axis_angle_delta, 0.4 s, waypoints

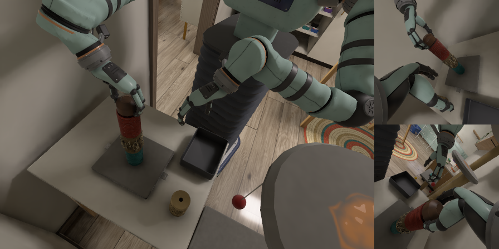R 573 -56 307, 0 0 -100, -22 97 0, 47, tips 12 9 105, 18 69 106, 3 68 106. L 453 68 273, 0 0 -100, -91 41 0, 70, tips 13 2 105, 18 -81 105, 4 -80 105. Base. Camera 766 217 672, -54 -28 -79, -62 77 15

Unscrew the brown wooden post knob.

right position: 0.0 0.0 0.0; rotation: 0.01 0.00 -1.00 23.7; gripper: 5.5; thumb: 0.0 -0.5 0.0; index: -0.1 0.5 0.0; middle: 0.0 0.5 0.0
left position: 0.0 0.0 0.0; gripper: 7.0; thumb: 0.0 0.0 -0.1; index: 0.0 0.0 -0.1; middle: 0.0 0.0 -0.1
base: 0.0 0.0 0.0
